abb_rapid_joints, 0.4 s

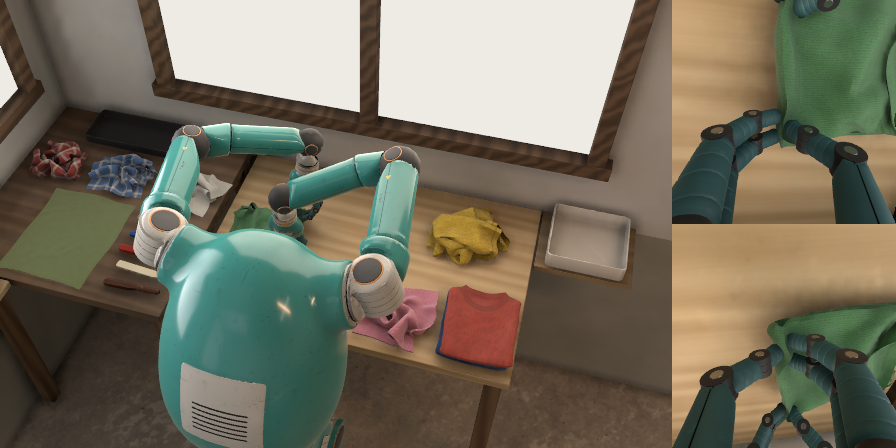R joints 115 24 -98 109 75 -65 24, 372 81 809, 18 8 -98, 0 100 8, 1, tips 0 -8 142, 12 10 144, -12 10 145. L joints 99 40 -82 83 94 -87 -25, 491 81 811, -17 8 -98, 0 100 8, 1, tips 0 8 143, 12 -10 145, -12 -10 145. Torso joints 429. Base. Camera -854 -470 2407, 63 21 -75, 30 -95 -2
T_ROB_R: MoveAbsJ [114.9,24.1,-97.9,109.2,75.4,-65.3,24.2], vmax, fine, tool0;
T_ROB_R: g_MoveTo 0.6;
T_ROB_R: Set_thumb [0.0,-7.9,142.2];
T_ROB_R: Set_index [11.5,9.8,144.3];
T_ROB_R: Set_middle [-11.5,9.7,144.6];
T_ROB_L: MoveAbsJ [99.0,39.8,-82.0,83.2,93.9,-86.6,-25.4], vmax, fine, tool0;
T_ROB_L: g_MoveTo 1.0;
T_ROB_L: Set_thumb [0.0,8.3,142.7];
T_ROB_L: Set_index [11.5,-9.9,144.9];
T_ROB_L: Set_middle [-11.5,-9.6,144.7];
Set_torso [429.5];
Set_base [0.0,0.0,0.0];

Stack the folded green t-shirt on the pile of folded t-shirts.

T_ROB_R: MoveAbsJ [119.7,23.2,-95.1,107.5,83.5,-69.6,21.2], vmax, fine, tool0;
T_ROB_R: g_MoveTo 0.0;
T_ROB_R: Set_thumb [0.0,6.3,135.0];
T_ROB_R: Set_index [11.5,-3.3,139.3];
T_ROB_R: Set_middle [-11.5,-4.3,138.6];
T_ROB_L: MoveAbsJ [100.0,44.1,-78.4,86.5,97.1,-87.7,-27.0], vmax, fine, tool0;
T_ROB_L: g_MoveTo 0.0;
T_ROB_L: Set_thumb [0.0,-8.6,133.7];
T_ROB_L: Set_index [11.5,4.0,138.8];
T_ROB_L: Set_middle [-11.5,3.9,138.7];
Set_torso [430.3];
Set_base [-0.2,0.0,0.0];
